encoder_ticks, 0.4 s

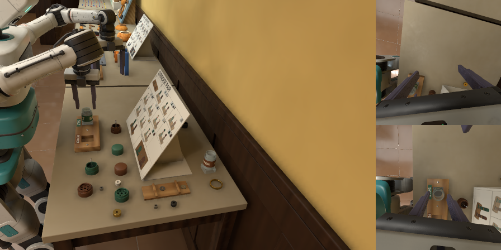R joints 114 -4 -104 102 -72 64 17, 312 120 109, 2 14 -99, 99 -12 0, 56. L joints 112 62 -97 108 -76 98 -21, 420 300 183, 0 0 -100, 93 37 0, 128. Torso joints 361. Base. Camera 361 -1008 693, 31 80 -51, 95 -29 11
3340,2008,868,3209,1233,2771,2242,56,3322,2749,942,3279,1183,3165,1806,128,361,0,0,2048

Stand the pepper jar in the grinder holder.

3359,2016,897,3201,1261,2801,2230,56,3322,2749,942,3279,1183,3165,1806,128,361,0,0,2048
